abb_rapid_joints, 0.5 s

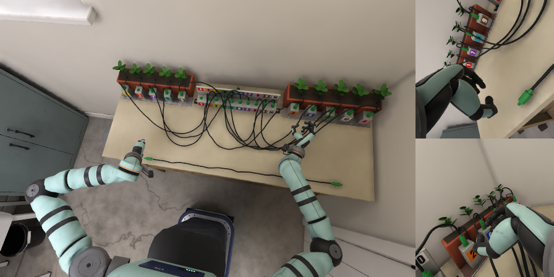R joints 47 60 -44 88 145 58 -29, 698 -378 106, 92 29 -25, 34 -92 18, 10, tips 14 23 91, 14 56 92, 5 37 63. L joints 73 76 -68 130 77 -109 104, 483 279 76, 2 37 -93, -100 -3 -4, 11, tips 14 -23 91, 15 -56 91, 6 -37 62. Torso joints 216. Base. Camera 353 -139 940, 25 15 -96, 18 -98 -10
T_ROB_R: MoveAbsJ [46.5,60.5,-43.6,88.1,145.4,57.9,-29.3], vmax, fine, tool0;
T_ROB_R: g_MoveTo 10.4;
T_ROB_R: Set_thumb [14.2,23.5,90.8];
T_ROB_R: Set_index [14.4,56.2,91.7];
T_ROB_R: Set_middle [5.4,36.7,62.6];
T_ROB_L: MoveAbsJ [73.4,75.7,-68.1,129.6,76.9,-108.8,103.7], vmax, fine, tool0;
T_ROB_L: g_MoveTo 11.0;
T_ROB_L: Set_thumb [14.4,-22.6,90.7];
T_ROB_L: Set_index [14.6,-55.7,91.4];
T_ROB_L: Set_middle [5.7,-36.8,62.5];
Set_torso [216.2];
Set_base [0.0,0.0,0.0];

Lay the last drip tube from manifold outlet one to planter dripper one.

T_ROB_R: MoveAbsJ [37.0,81.6,-42.0,94.1,146.5,25.0,-21.0], vmax, fine, tool0;
T_ROB_R: g_MoveTo 10.2;
T_ROB_R: Set_thumb [14.1,23.5,90.8];
T_ROB_R: Set_index [13.9,55.4,91.6];
T_ROB_R: Set_middle [5.4,36.7,62.7];
T_ROB_L: MoveAbsJ [73.4,74.8,-68.7,129.5,77.6,-109.8,104.3], vmax, fine, tool0;
T_ROB_L: Set_thumb [14.5,-22.9,90.2];
T_ROB_L: Set_index [14.4,-56.3,91.4];
T_ROB_L: Set_middle [5.7,-36.8,62.6];
